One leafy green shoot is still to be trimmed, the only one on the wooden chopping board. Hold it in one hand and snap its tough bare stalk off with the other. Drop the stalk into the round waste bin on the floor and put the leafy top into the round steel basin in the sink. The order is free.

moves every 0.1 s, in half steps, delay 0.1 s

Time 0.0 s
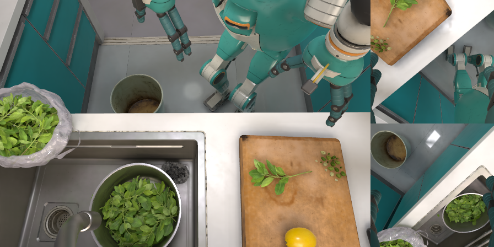C568 R481609347500600500569500428126t500425646i512574647m488574647e446565412 L556613309500600500431500572126t500575645i512426647m488426647e623585302

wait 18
R500500500500502500500t500501500i500499500m500499500 Lt500499500i500501500m500501500
R500500498500510500500t500509500i500491500m500491500 L502504494500502500500t500491500i500509500m500509500
R502500496500518500500t500512500i500488500m500488500 L504510488500504500500t500488500i500512500m500512500
R502502494500528500500t500511500i500489500m500489500 L506514484500506500500t500489500i500511500m500511500
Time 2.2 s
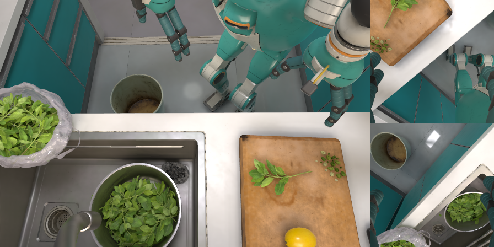C568 R481609347500600500564500423115t500433646i512565647m488565647e447565411 L556614308500600500432500573116t500567646i512434647m488434647e624586302

R502502492500534500500t500508499i500490499m500490499 L508518480500508500500t500492500i500511500m500511500
R502500490500536500500t500506500i500489500m500489500 L508520476498510502500t500493500i500511500m500511500
R502500490500536500500t500506500i500489500m500489500 L510524472498510502500t500494500i500511500m500511500
R502502492500536500500t500506500i500488500m500488500e510488500 L513526470500510500500t500494500i500511500m500511500
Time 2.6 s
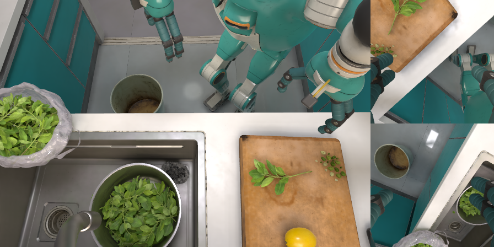C568 R482610345500600500544500410095t500441646i512554647m488554647e448564410 L558618304500600500437500577095t500558646i512446647m488446647e626587303

R502502492500536500500t500507500i500489496m500489496 L511526470500512500500t500494499i500511496m500511496
R502500492500536500500t500508499i500489491m500489491 L511526470498512500500t500493499i500511492m500511492
R502502492500538500500t500508500i500487485m500487485 L513526468498512502500t500492500i500513486m500513486
R502502492500538500500t500509497i500489488m500489488 L513526468498512502500t500491497i500512487m500512487
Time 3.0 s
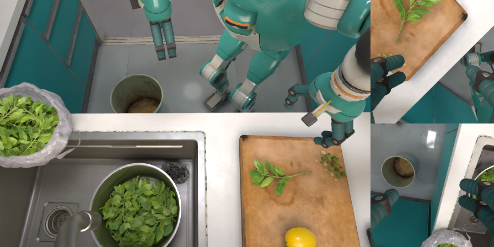C568 R482610343500600500517500402072t500450645i512539641m488539641e450562410 L560624297499600500444500583073t500551645i512461641m488461641e630589305

R502500492500536500500t500509493i500489492m500489492 L513528470498512500500t500491494i500511492m500511492
R502500492498536500500t500509489i500490497m500490497 L511528470500512500500t500491490i500510497m500510497
R502502492498536500500t500512487i500489499m500489499 L511526468500512502500t500487487i500510499m500510499
R502502492500536500500t500511491i500495500m500495500 L513526470498512502500t500489490i500506500m500506500
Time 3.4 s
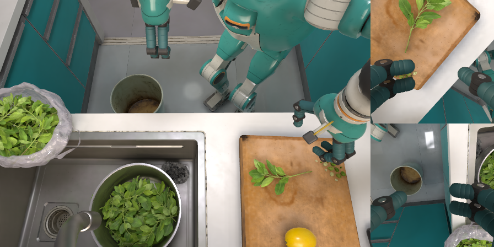C568 R483610342500600500489500401046t500462637i512525631m488525631e452561409 L562630290498600500452499588047t500538638i512474631m488474631e633591307

R504502492500536500500t500509495i500495500m500495500e504504490 L513528470498512500500t500492494i500506500m500506500
R504500492500536500500t500506498i500497500m500497500 L511528470498512500500t500495498i500505500m500505500
R500502490500536500500t500505499 L508530472498512500500t500495500
R502500492500536500500t500508500 L510532474500512500500t500494500
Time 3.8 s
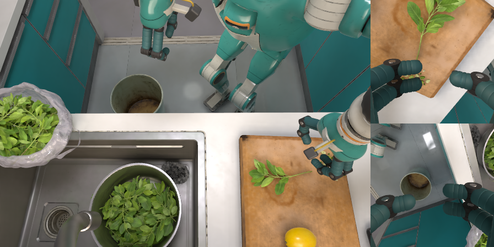C568 R483611339500600500458500409028t500474629i512519631m488519631e453561407 L565637283498600499461500592027t500527629i512482631m488482631e635592308

R502500492500536500500t500504499i500499499m500499499 L510532476500512502500t500493500
R502502490500536500500t500508497i500495498m500495498 L508534478498512502500t500494500
R502502492500534496500t500500499i500499500m500499500e498512490 L508536480498512500500t500498500
R502500492502532488500t500504499i500496499m500496499e490518492 L508534482500512500500t500499499i500502499m500502499
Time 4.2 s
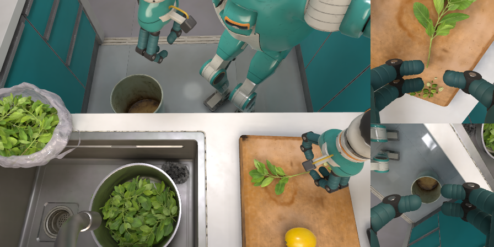C568 R484611338501600500438501422018t500481628i512516629m488516629e455560406 L567643278497600499469500595020t500520630i512483631m488483631e636592309

R498502492504530480500t500500502i500502501m500502501 L506532484500510502500t500498500i500500499m500500499
R500502492504528478500 L504528486498508502500i500499500m500499500
R498502492506528478500 L504524488498508500500i500499500m500499500
R500500494504522482500 L504518492500506500500e500508498
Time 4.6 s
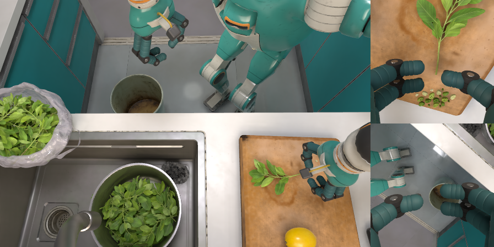C568 R484611336515599502422513438019t500481629i512517630m488517630e452564405 L568650275496600499476500597018t500518630i512483630m488483630e637592310

R500502496502516486500 L502514494500504500500
R500500498502508492500 L500506496
R500500498
R500500498500500500500
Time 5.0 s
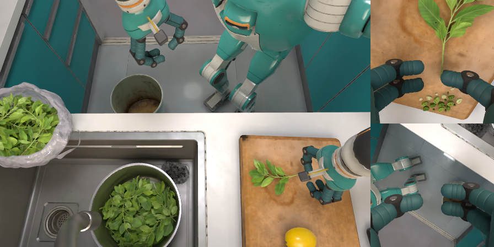C568 R484611335524597502418521447019t500481629i512518630m488518630e450567405 L568653274496600499479500598018t500518630i512483630m488483630e636593309

R500500500
L500502502
L496514508
L494528514
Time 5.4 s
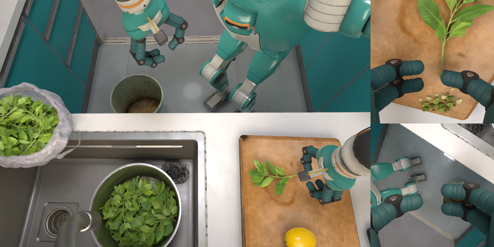C568 R484611335524597502418521447019t500481629i512518630m488518630e450567405 L568653274496600499479500598018t500518630i512483630m488483630e636593309

L492534516t500497499i500502500m500502500
L492534514t500498499
L496528508500502500500t500497498i500502499m500502499
L500524504t500501500i500500501m500500501
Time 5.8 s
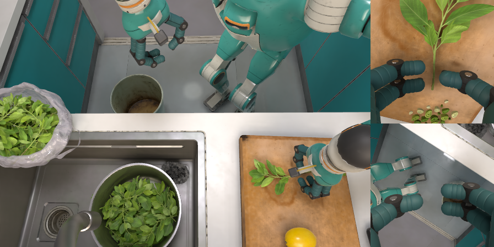C568 R484611335524597502418521447019t500481629i512518630m488518630e450567405 L566660277496600499479500598014t500516629i512485630m488485630e636593309

L500518500t500500501
L500512500i500500501m500500501
L500510500
L500510500
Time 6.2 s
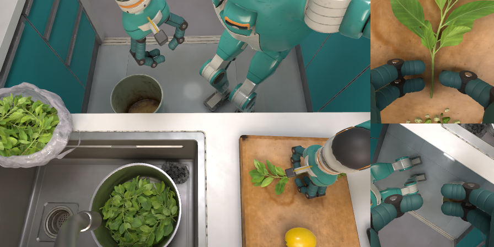C568 R484611335524597502418521447019t500481629i512518630m488518630e450567405 L566664277496600499479500598015t500516630i512484631m488484631e636593308

L500506500
hold
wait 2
Lt500496500i500505500m500504500
Lt500495500m500505500
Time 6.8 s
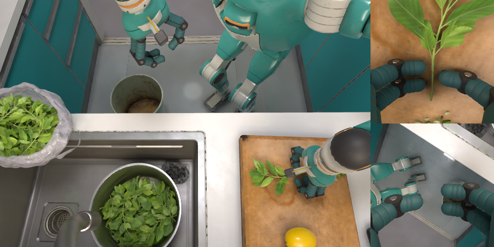C568 R484611335524597502418521447019t500481629i512518630m488518630e450567405 L566665277496600499479500598014t500516630i512485631m488485631e635593308

Li500505500m500505500
Lt500496500i500506500m500505500
Lt500497500i500505500m500505500
Lt500497500i500506500m500505500
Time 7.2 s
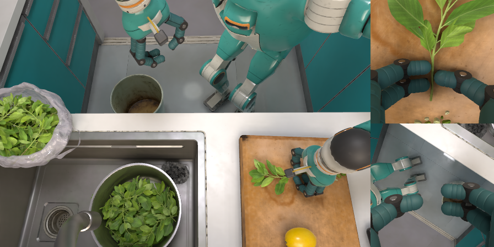C568 R484611335524597502418521447019t500481629i512518630m488518630e450567405 L566665277496600499479500598002t500510630i512491631m488491631e635593308

Lt500496500m500504500
Lt500500499i500501499m500500499
L500500500t500499498i500502498m500501499
L500494500t500498498i500503498m500502499
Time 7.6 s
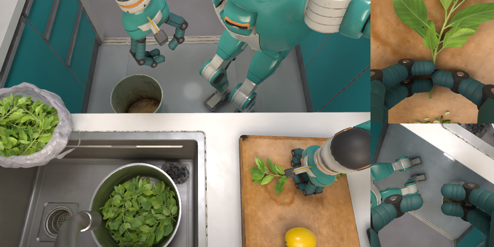C568 R484611335524597502418521447019t500481629i512518630m488518630e450567405 L566665277496600499479500598000t500509629i512494631m488494630e635593308

R500502500500502500500 L500484500t500498499i500502499
R502504496500506496500 L500470500
R504506492502510492500 L500458500500498502500
R508508488504516486500 L494444500506492504500
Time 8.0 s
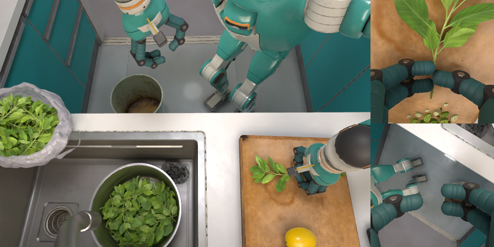C568 R485612335526597501417523450019t500481629i512518630m488518630e450567405 L566660278495600499479500598000t500509629i512495631m488494630e636593309

R510510486504520482500 L488432504512484508500
R510512484502522482500 L484422506516480512500
R510512484502524482500 L482416508520478514500
R512512486504524482500 L474422512520476514500
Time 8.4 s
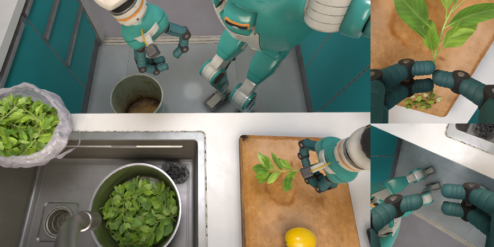C568 R487614331538592499414535464019t500481629i512518630m488518630e449571403 L564644279488599507468489594000t500509629i512495631m488494630e636592309

R510512484504524482500 L462436515520476514500
R510512484504522480500e482530500 L450452521520476514500
R510512486504522480500 L440466527520476514500
R510514486504524482500 L427482533520474514500
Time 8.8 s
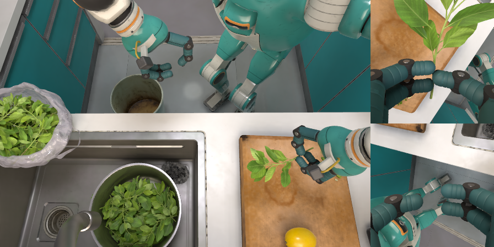C568 R490616328551586494415549480019t500481629i512518630m488518630e446576403 L554631283475595519453471584000t500509629i512495631m488494630e633591307

R512512484502524482500 L419492537518476514500
R512512484502524480500e482526504 L417496539518476514500
R510512486504522482500e480536504 L417498537520476516500
R510512486504522482500 L415500539520476516500
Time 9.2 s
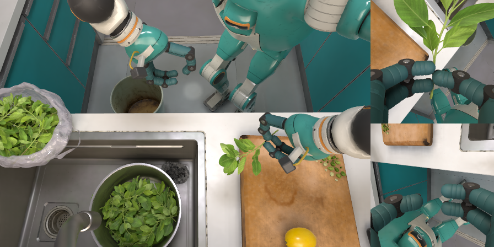C568 R493619324560579487421561497019t500481629i512518630m488518630e442581404 L536629292461588526443455568000t500509629i512495631m488494630e628590303

R512514486504522480500 L415498539518476516500
R512514486504524480500e482530510 L415498539518476516500
R512512486502524482500e482534508 L415498539520476516500
R510512484502522482500e484530508 L417498539520476516500e468494485
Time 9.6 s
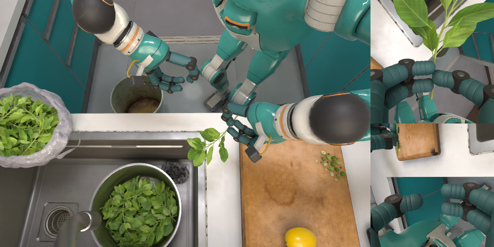C568 R495622321568570478431571513019t500481629i512518630m488518630e438588405 L517628300447579530438439549000t500509629i512495631m488495630e622589299

R510510486504520482500e488522508 L421498539518476514500e468488487
R510508490502518486500 L435496531514480512500t500499500i500501501m500502499
R506508494502514490500 L454498523510486510500
R502502496 L476500512506492506500
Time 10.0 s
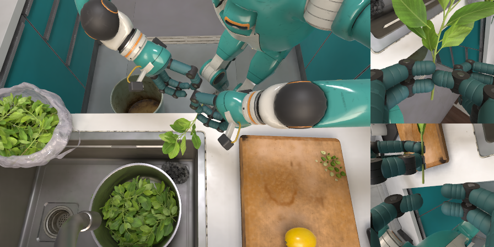C568 R498624318572562469442578524019t500481629i512518630m488518630e435593407 L501627308435570530437428530000t500509629i512495631m488495630e614587296

hold
L500500500
hold
R502502498t500504500i500496500m500496500
R506504490504506498500t500502499i500499500m500499500
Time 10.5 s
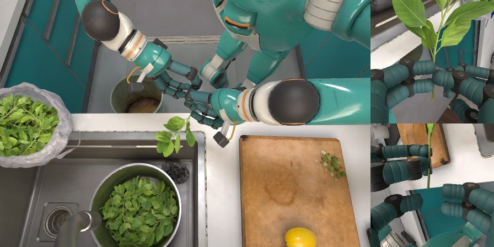C568 R498624317572562468444579525019t500481629i512518630m488518630e435593407 L499627309433568530438427527000t500509630i512495632m488495630e613587295

R508508484510512496500t500503500i500497500m500497500
R510508482510512496500t500501500i500499500m500499500
R512506484508510496500t500501500
R512508488t500499500
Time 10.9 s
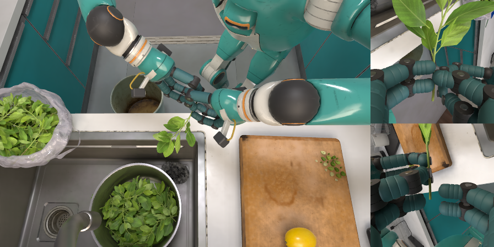C568 R500625314571562467448578534014t500484629i512515630m488515630e436593405 L499627309433568530438427527000t500509630i512495632m488495630e613587295

R512510492t500501500i500499500m500499500
R508508494
hold
Rt500502500i500499500m500499500
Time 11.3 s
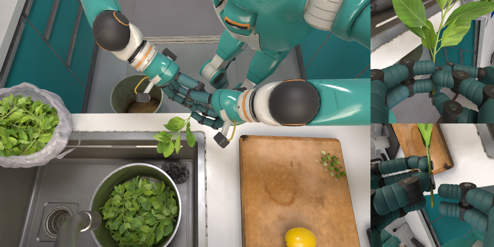C568 R502627312571562466449578535012t500485629i512514630m488514630e438594403 L499628309433568530438427527000t500508630i512495632m488495630e613587295

Rt500501500 Li500501498
Rt500504500i500496500m500496500
Rt500505500i500496500m500496500
Ri500496500m500496500
Rt500504500i500495500m500495500
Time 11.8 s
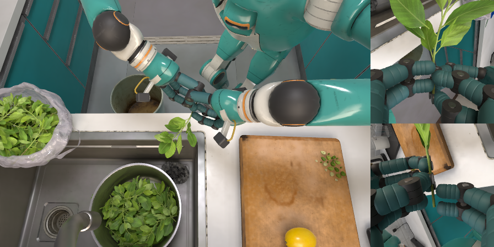C568 R502627312571562466449578535007t500487629i512511630m488511630e438594403 L499628309433568530438427527000t500508629i512495631m488495630e613587295

Rt500504500
Rt500504500i500495500m500495500
Rt500504500m500501500
Rt500500499i500499499m500499499
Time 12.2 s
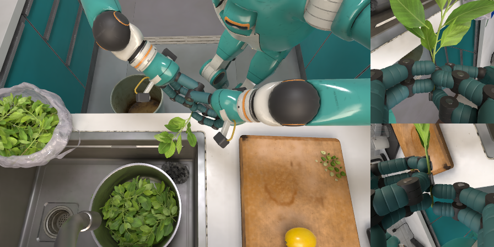C568 R502627313571562466449578535000t500491630i512508631m488507631e438594403 L499627309433568530438427527000t500508629i512495631m488495630e613587295

Rt500501498
Rt500501498i500498498m500497499 Li500501500
Rt500502499
hold
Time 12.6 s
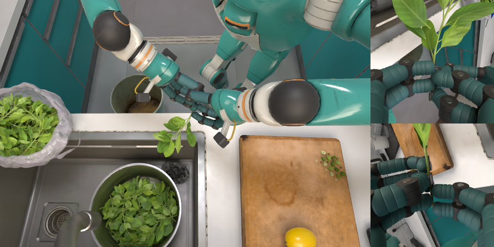C568 R502627313571562466449578535000t500492629i512508631m488507630e438594403 L499627309433568530438427527000t500508629i512495631m488495630e613587295

Ri500497499
hold
Lm500501499
Lt500499500i500501500m500501500
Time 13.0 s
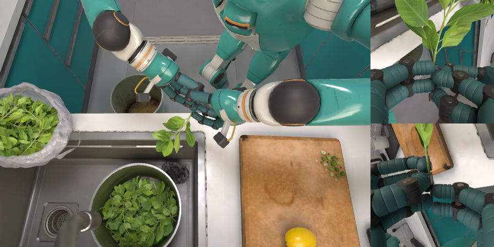C568 R502627313571562466449578535000t500492629i512507631m488507630e438594403 L499627309433568530438427527000t500508630i512495631m488495630e613587295

Lt500502500i500498500m500499500
Rt500501500 Lt500503500i500497500m500497500
Lt500505500i500495500m500495500
Lt500508501i500491500m500491501
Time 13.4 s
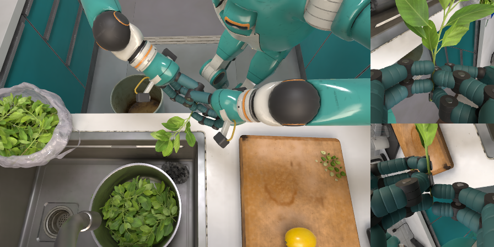C568 R502627312571562466449578535000t500492629i512507631m488506630e438594403 L499627309433568530438427527000t500510630i512493631m488494629e613587295

Lt500512500i500489500m500487501
Lt500512500m500491501
Lt500509499m500496500
Lt500506499
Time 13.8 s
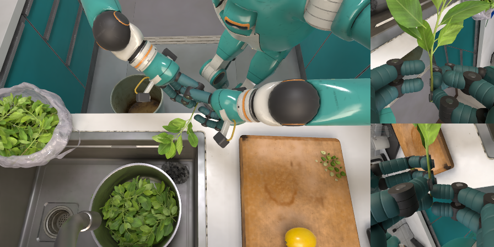C568 R502627312571562466449578535000t500492629i512506630m488506630e438594403 L499627309433568530438427527022t500522630i512483631m488482631e613587295

R500502500500500496500 L500500498500502504500t500503500
R500502500496500492500 L498500496504504510500t500501500i500500499
R500500500492502486500e484538510 L498502494508506516500t500499500e506504502
R500500502490502482500 L498504492510508522500t500496500
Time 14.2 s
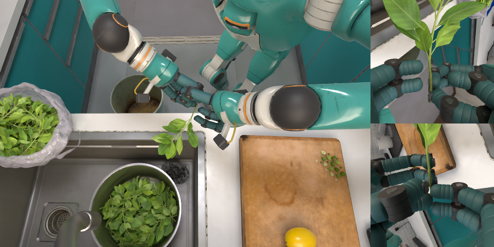C568 R502627312574556464454582533000t500492629i512506630m488506630e436598404 L499627309430562534444422527026t500526629i512482631m488482630e614588296

R498502502488502478500 L496504492512508526500t500494500
R500502500488502476500e484564514 L496504490516508526500
R500502500486502476500 L496504490518510528500
R500502500486502476500e490574516 L494504490520510528500
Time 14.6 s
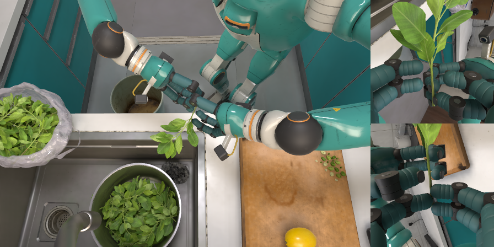C568 R502627312581542459467591527000t500492629i512506630m488506630e433607407 L498627307422546543460411521021t500520629i512482630m488482630e616590296

R500500500486502476500 L494502492520508526500
R500502500488502476500e502576510 L494502494520508524500
R500500500488502478500 L496502492518506520500
R500502500490500484500 L496502494516504516500
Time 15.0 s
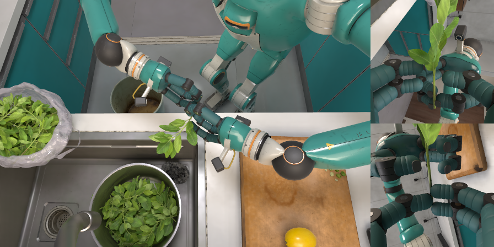C568 R502627312586522454484597518000t500492629i512506630m488506630e432623410 L496627305419523553479403509020t500520629i512482630m488482630e614594294

R500502500494500488500 L496500496512502512500
hold
hold
L500500502500500502500
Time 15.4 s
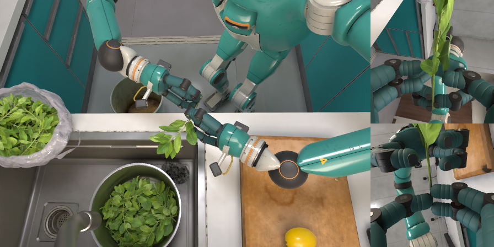C568 R502627312587514453491599514000t500492629i512506630m488506630e433631411 L496627304418513556485401502020t500520629i512482630m488482630e612597292

hold
R500500500 L500500500
L502498498t500496500i500504500m500504500
L504498498502498498500
L504498498
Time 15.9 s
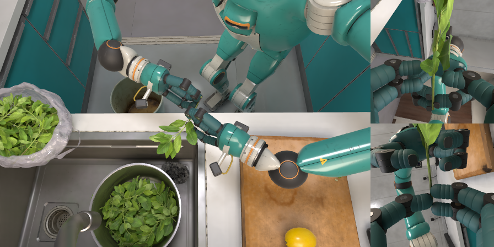C568 R502627312587514453491599514000t500492629i512506630m488506630e433631411 L496627304418513556486401502019t500519629i512483630m488483630e612597292

L502498500502498498500t500500499i500501500
L500500500t500499500
L500500500500500500500t500501500i500501500m500501500
Lt500499501i500502500m500502500
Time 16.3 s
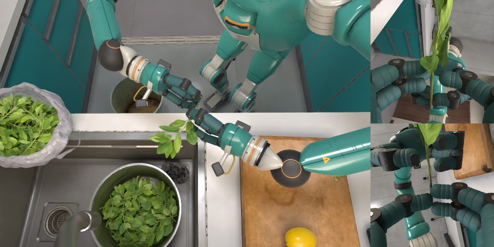C568 R502627312587515453491599514000t500492629i512506630m488506630e433631411 L496626304417513555485401501013t500516629i512486630m488486630e613596293

Lt500495500i500505500m500505500
hold
Lt500495500i500505500m500505500
Lt500496500i500505500m500505500
Li500505500m500505500
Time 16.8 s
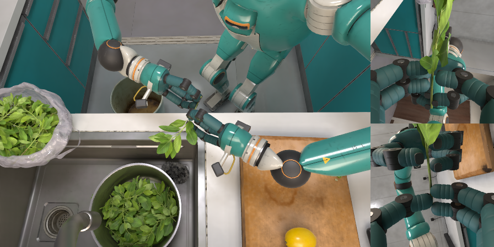C568 R502627312587515453491599514000t500492629i512506630m488506630e433631411 L496626304417513555485401501004t500511629i512490630m488491630e613596293

Lt500496500i500504500
Lt500500499i500500499m500500499
Lt500498498i500501498m500501498
hold
